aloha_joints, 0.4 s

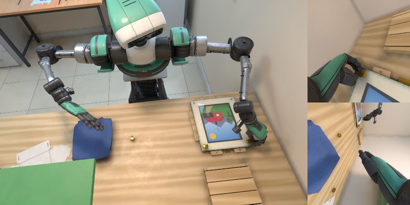R joints 110 103 -80 133 -75 41 110, 497 -292 190, 76 -12 -64, 17 99 1, 30, tips 55 104 74, 27 144 97, 5 153 102, -18 145 97, -40 123 85. L joints 118 82 -108 102 53 -74 78, 552 496 35, -1 2 -100, -64 -77 -1, 0, tips 6 -52 115, 24 -61 125, 6 -60 124, -10 -42 58, -22 -41 53. Torso joints 136. Base. Camera 888 54 922, -57 -1 -82, 7 100 -6
[2.060, 1.424, -1.886, 1.781, 0.932, -1.291, 1.355, 0.00, 0.006, -0.052, 0.115, 0.024, -0.061, 0.125, 0.006, -0.060, 0.124, -0.010, -0.042, 0.058, -0.022, -0.041, 0.053, 1.914, 1.801, -1.401, 2.318, -1.309, 0.716, 1.924, 0.31, 0.055, 0.104, 0.074, 0.027, 0.144, 0.097, 0.005, 0.153, 0.102, -0.018, 0.145, 0.097, -0.040, 0.123, 0.085, 0.136, 0.000, 0.000, 0.000]

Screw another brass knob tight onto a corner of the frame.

[2.059, 1.421, -1.884, 1.786, 0.941, -1.303, 1.371, 0.46, 0.017, -0.016, 0.124, 0.024, -0.075, 0.125, 0.006, -0.072, 0.125, -0.010, -0.041, 0.064, -0.021, -0.039, 0.059, 1.915, 1.800, -1.400, 2.320, -1.310, 0.717, 1.926, 0.31, 0.055, 0.104, 0.074, 0.027, 0.144, 0.097, 0.005, 0.153, 0.102, -0.017, 0.144, 0.098, -0.040, 0.123, 0.085, 0.136, 0.000, 0.000, -0.001]
